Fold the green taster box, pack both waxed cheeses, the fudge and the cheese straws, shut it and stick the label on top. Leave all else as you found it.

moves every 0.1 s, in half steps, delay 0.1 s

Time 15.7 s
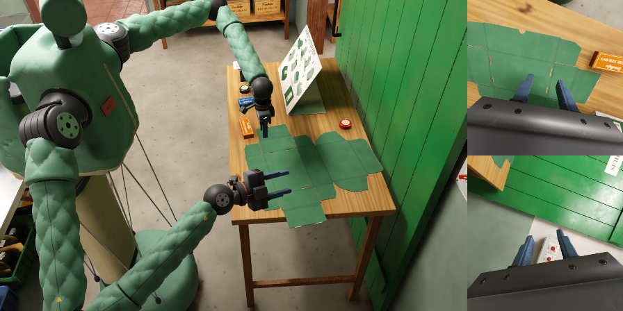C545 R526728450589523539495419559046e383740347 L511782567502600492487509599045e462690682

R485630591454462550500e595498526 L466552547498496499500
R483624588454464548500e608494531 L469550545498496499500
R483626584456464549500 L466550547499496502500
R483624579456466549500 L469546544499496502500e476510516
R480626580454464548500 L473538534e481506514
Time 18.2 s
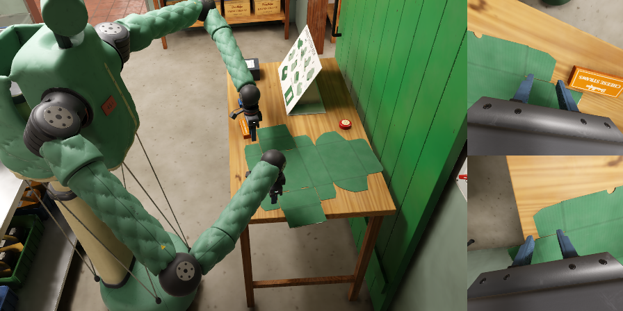C545 R517799494499599510482490598046e445741385 L501800582501600490483510598045e449694692

Re533444494
Re534442497
Re533442498
Re533444503
Re533444505
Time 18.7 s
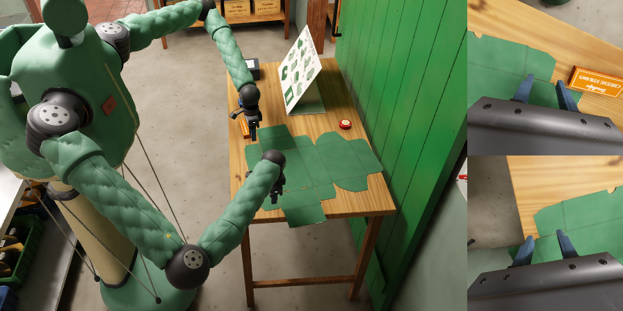C545 R517799494499599510482490598046e453724381 L501800582501600490483510598045e449694692

Re532446507
Re533442509
Re531444513
Re531444515
Re530446517
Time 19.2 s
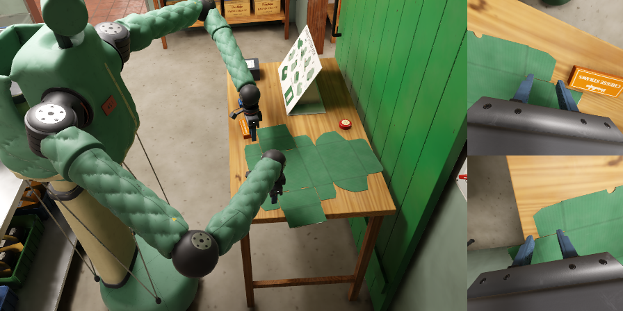C545 R517800495499599510482490598046e460708382 L501799582501599490483510598045e449694692

Re529448518
hold
hold
R496502498 L496500498
R497522497499500502500e508514516 L497522497
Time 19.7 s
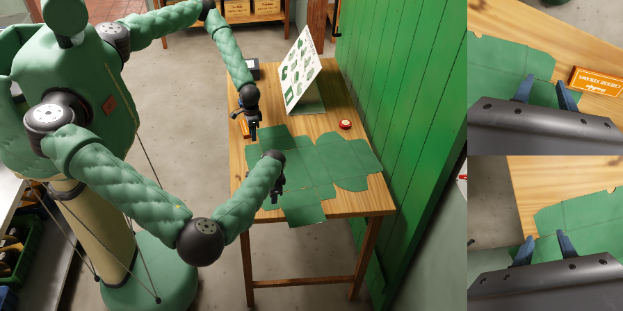C545 R517800494499599510482489598046e463701383 L501800582502599490483510598045e449694692

R496546498e509526521 L497546497499498497500
R496558498e506536522 L496556498
R496554498e501538518 L498552499500500500500
R499538497e502528516 L497538497
R496524498e503522514 L497522497
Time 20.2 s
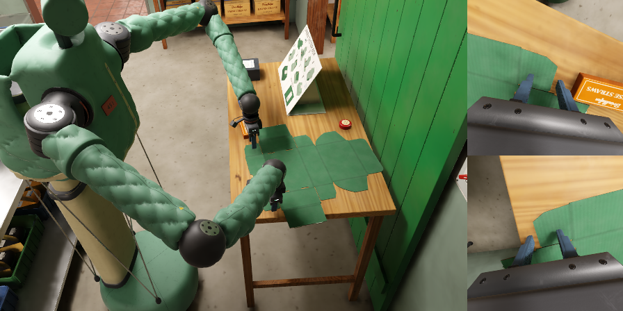C545 R516813494497599510482490598046e463707386 L501813582502599490482510598045e451699689

R496510498e504512510 L496508498
hold
hold
hold
R495502507 L499500493
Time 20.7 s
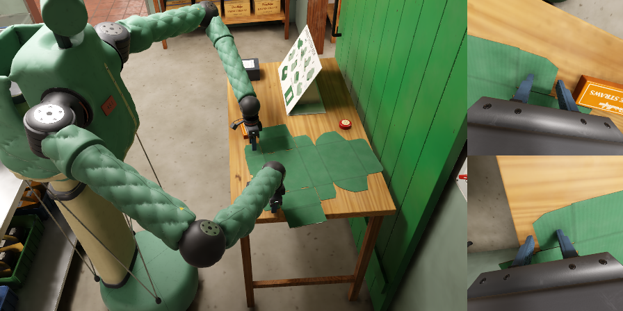C545 R516814494498600510482490598045e464708386 L501814582502599490482510598045e452700688

R493500512 L499498487
R492498514 L500498485
R494498510 L498496488
R495494507 L499492491
R494488509 L498486488
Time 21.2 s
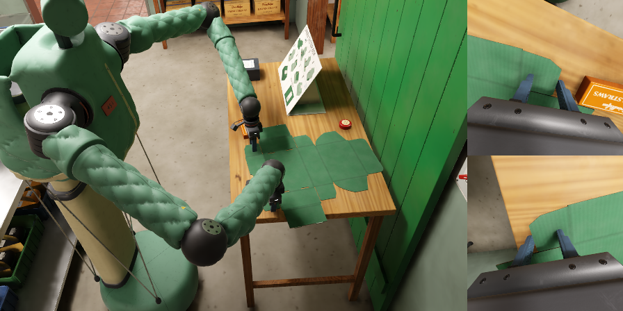C545 R516814496498600509482491598047e464708388 L501814580502600491482509598046e453700687

R495478511506500500500 L499476487496500498500
R495468513508500501500 L500468485493500497500
R494456521510500502500 L501456477490500498500
R492446531512500503500e505490504 L503446467488500497500e507484499
R488446545516500502500e506494507 L506444453483502495500
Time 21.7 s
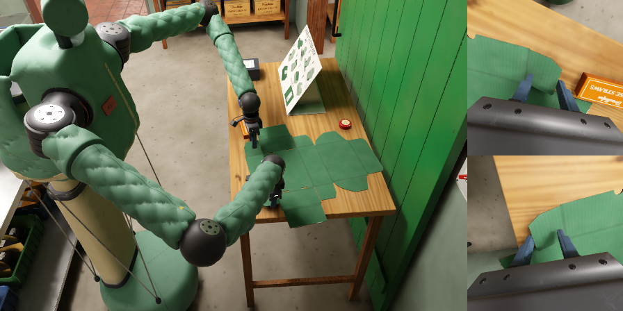C545 R516805498497599513483487598047e464704386 L501805578503599488482513597047e452697689

R486450555522500505500e503506508 L508448443478502495500
R484464567524498505500e504520512 L511464431476500496500
R482480575524500503500e508528523 L513478421477500497500
R484504578522500505500 L512502418480500496500
R484526578517500505500 L511524420482500497500
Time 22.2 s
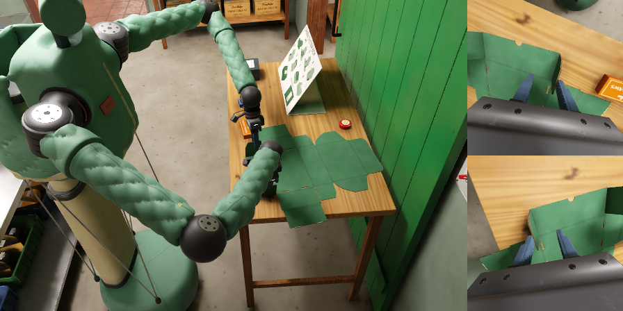C545 R513794515495596529483471594045e466705389 L504794561506596472483529594045e456697686

R484550565512500503500 L510548433488500497500
R489562549 L508562449
R492546529 L503546467496500498500e527528466
R490538513 L495538485
R488524502 L492522493
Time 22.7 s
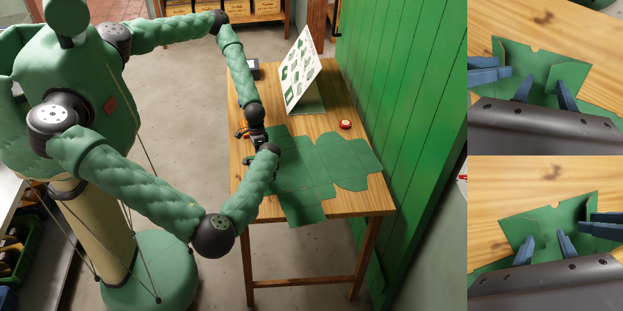C545 R511808527493594533484466593045e468716397 L507808550506594466483534592045e463706677

R494500498 L494500498
R506446491494500498500e517464507 L501446507506500500500
R520400482486500497500e526430504 L513400521514500503500
R557408465484500498500e527432509 L542408552516500502500
R594446445484500498500e522454515 L568444582516500502500
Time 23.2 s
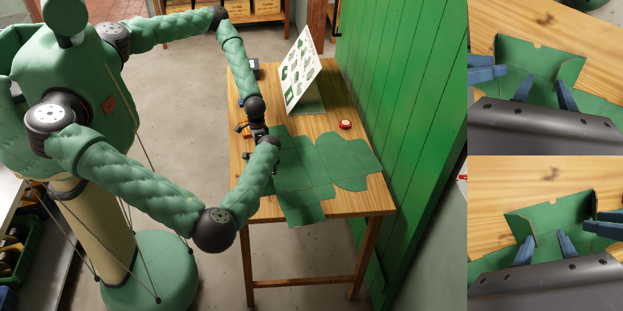C545 R516794523495596526483474595046e471705397 L510794555505596474483527595045e463698680

R616476439486500498500e519476523 L586476597516500504500
R624494440488500497500e519488532 L596494598514500503500
R624520449488500497500e525506551 L600516588512500503500
R624534460490500498500e530518570 L603530576511500500500
R622542470493500497500e534528587 L603542570509500499500
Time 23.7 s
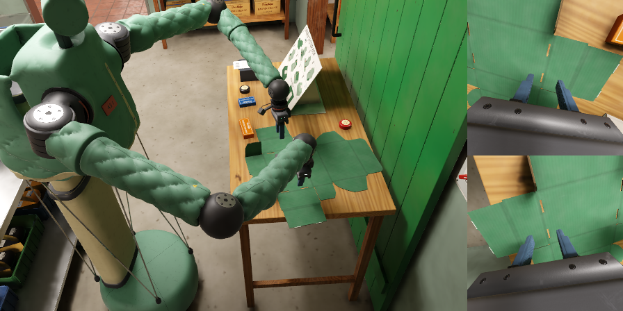C545 R550796509496599515483485597046e476702406 L537795580502599485482515597045e463693681

R617548472493500497500e529536594 L601546565506500500500
R591560479493500497500e525546597 L581556550506500500500
R560566486e515552584 L553562530
R530556491e507548563 L524556514503500497500
R504540495e502538544 L504538502
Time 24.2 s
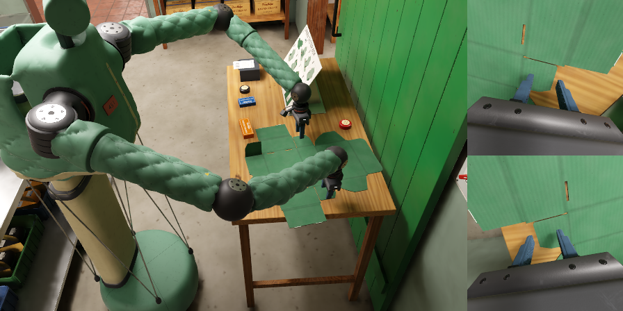C545 R572812504496599511483489598046e481710422 L556811592501599489482511598045e469699674

R494520498 L497518497
hold
R496504498
hold
hold
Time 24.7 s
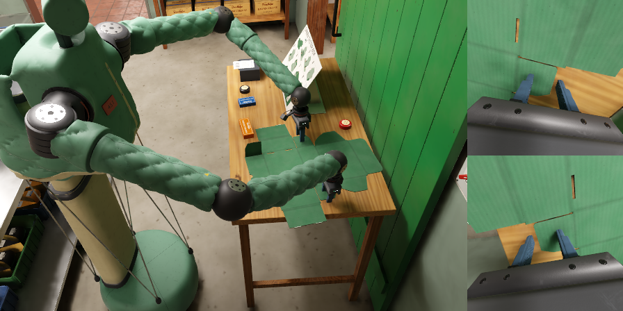C545 R572814504498599510482490598045e481712423 L556814592502599490482511598045e469700673

L499502497
L499504497
L499504497500500500500
hold
hold
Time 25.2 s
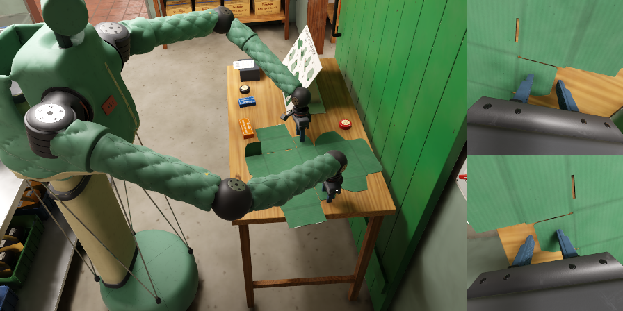C545 R572814504498599510482490598045e481712424 L556814592502600490482510598045e470700672

R495502507 L497500490
R493502512 L497498481
R492502514 L497496481
R493500512 L497496486
R494496510 L499492493
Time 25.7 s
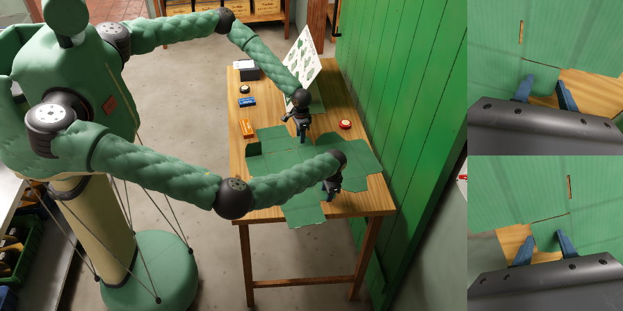C545 R572814505498600509483491598046e481712424 L556814590502600490482510598046e470701671

R493490512 L497486492
R493480512504498500500 L497476490496500498500
R492468514506498500500 L500466485494500498500
R491456522510500502500 L501454477492500499500
R490446530512500503500 L503444467488500497500
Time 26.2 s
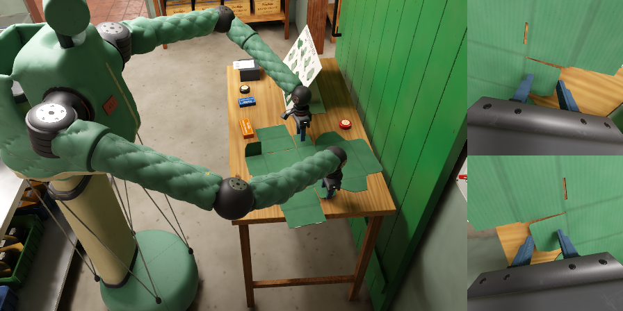C545 R571808507497599511482489598047e481709422 L556808589502599489482512598047e469698673

R488444545516500502500e506498517 L504442452484500496500e510494491
R486450557520500504500e506506522 L506450442480500496500e512500486
R484466567524498505500e503520529 L508464432477500497500e516516481
R482480577524498505500 L511478425477500497500e519522473
R482504581520500504500 L511502420480500496500e526530463
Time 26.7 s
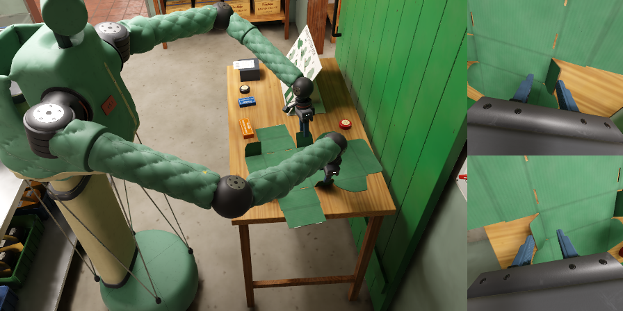C545 R569795520495597526483474595046e482707423 L559794575505597474482526595045e470696672

R482526581518500503500 L511524420482500497500e529538456
R485552563 L509548437
R487568549 L508562449
R489550532 L504548465
R490536513503500499500 L496536483
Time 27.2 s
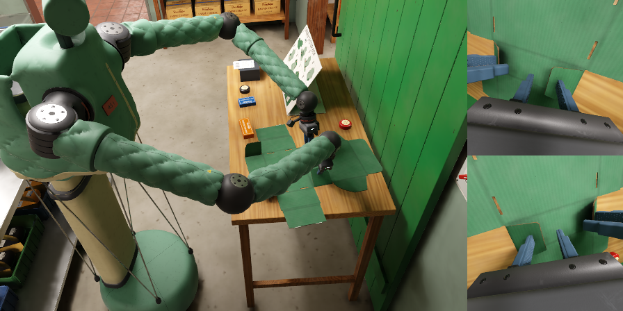C545 R567807536493594533483466593045e482717433 L562806560506594467482534593045e476705663

R490522503 L492520493499500497500
R493498497 L493500497
R497450492494500498500e512476513 L497456501504500500500e513484488
R496408483492500499500e517446496 L502418496509500504500e522462488
R488398454e506448459 L508410471515502510500
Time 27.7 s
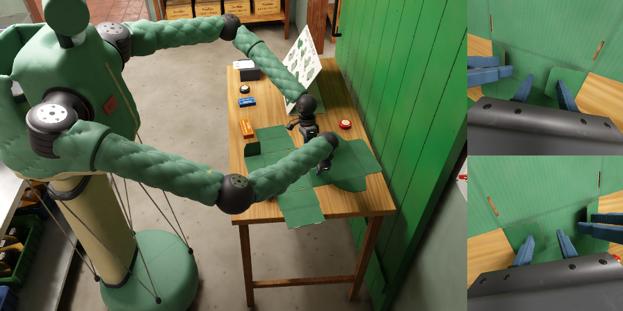C545 R565799535494595530483469594046e482711430 L562800559506595469482531593045e477701663

R476422421504500502500e486474427 L513432443517504518500
R470444399510500502500e470492408 L522458414517504522500
R467462390516500504500e459506404 L526480405515502526500
R464476386524500505500e446524398 L527494401515502528500
R463482394530500506500e437540405 L527492407514504525500
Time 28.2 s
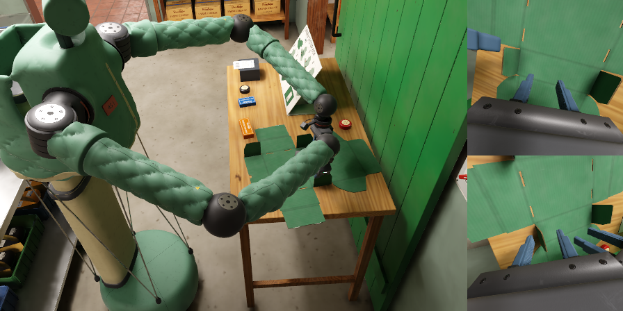C545 R558786510492591541484459590046e473707401 L568791539485597484480513597045e493697637

R461494395544500509500e422568410 L524494404514504525500
R462506398558500511500e412592423 L519502411514502523500
R464514397566500512500 L499534433510502517500
R465514395568500513500 L481564462505502509500
R466514398570500514500 L476572490
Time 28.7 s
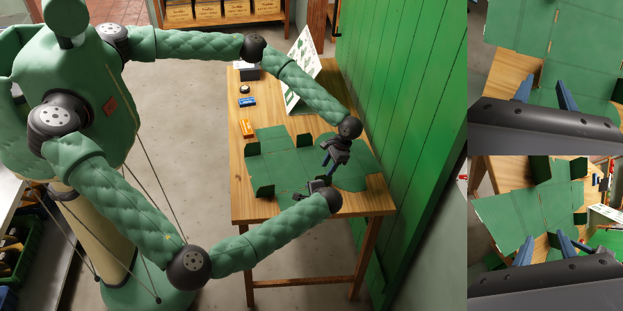C545 R549787481485558580490418557046e447728378 L571798519467594494482500598045e501704607

R470512405566500512500e441592506 L478558500
R479508442543502507500 L488530504
R492502484 L495508502
hold
hold
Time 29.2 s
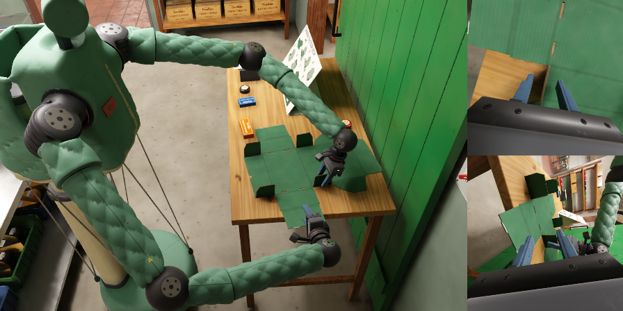C545 R544789467483529594495404529046e436740375 L568806518467594494482500598045e501708606

R499496502
hold
R498496504 L497494503
R498496506 L496494505
R498494506
hold
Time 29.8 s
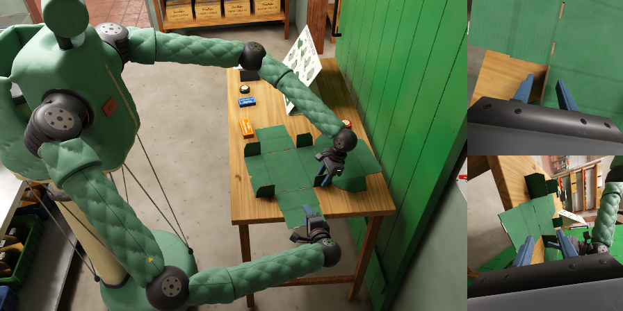C545 R544789468483529594495404529046e437740375 L568806518467594494482500598045e501708606

hold
hold
L499496502500500500460
L498496504500500500460
L497496503500500500460
L497498503500500500460
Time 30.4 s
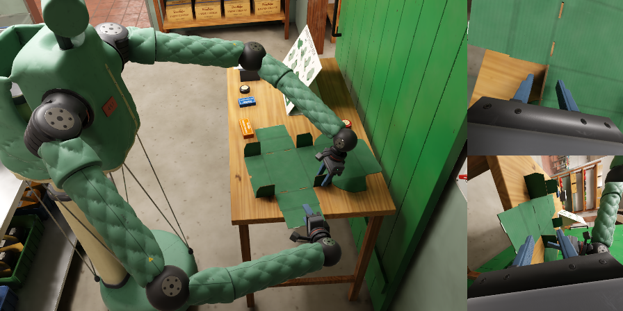C545 R545789468483529594495404529046e437740375 L568806518467594494482500598031e501708606

L499498502500500500480
hold
hold
hold
L495494502498500499500
R497498503 L491488501496500498500
